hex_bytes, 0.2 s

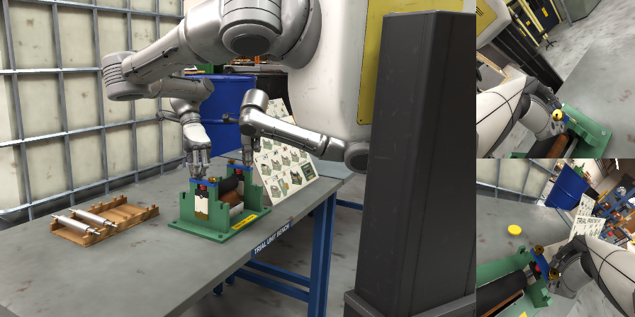R 40 359 1296, 0 100 -1, 3 1 100, 24, tips 15 29 134, 27 70 135, 6 69 134, -11 47 60. L -124 360 1165, 0 100 0, -51 0 86, 24, tips 15 -31 134, 26 -71 135, 6 -70 135, -11 -46 60. Base. Camera 539, 1 26 97, 100 -2 0

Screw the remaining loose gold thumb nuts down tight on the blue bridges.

8048058007FF7FD72AC248008008007FA80D8018008008008007EC82D8047FA7F88017FE739C4F7FF80E8018008128008008008007FF802826800800800
